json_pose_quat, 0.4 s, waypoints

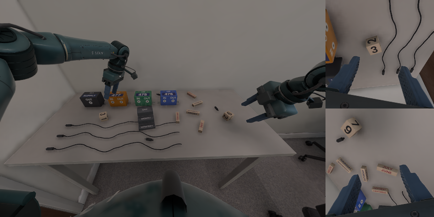R 450 -312 184, 37 21 -90, -92 -1 -38, 63. L 555 296 173, -18 39 -90, -97 5 22, 63. Base. Camera 113 5 476, 75 5 -66, 7 -100 0
{"right": {"position": [0.450, -0.312, 0.184], "rotation": [0.209, -0.707, 0.672, -0.066], "gripper": 0.063}, "left": {"position": [0.555, 0.296, 0.173], "rotation": [0.066, -0.656, 0.721, 0.213], "gripper": 0.063}, "base": [0.000, 0.000, 0.000]}

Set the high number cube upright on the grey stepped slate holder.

{"right": {"position": [0.485, -0.354, 0.145], "rotation": [0.301, -0.483, 0.823, -0.005]}, "left": {"position": [0.560, 0.330, 0.099], "rotation": [0.147, -0.789, 0.541, 0.251]}}
